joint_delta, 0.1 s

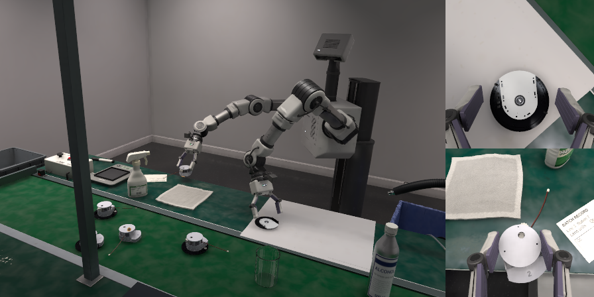R joints 101 -22 36 59 -39 -79, 772 141 73, 34 66 -67, 89 -45 0, 52. L joints 133 35 107 -83 -60 153, 448 553 42, -21 55 -81, 94 35 0, 90. Torso joints 518. Camera 715 1667 672, -7 -95 -31, -100 7 3

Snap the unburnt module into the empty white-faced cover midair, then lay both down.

R500500501500500500491 L500498502498498504506
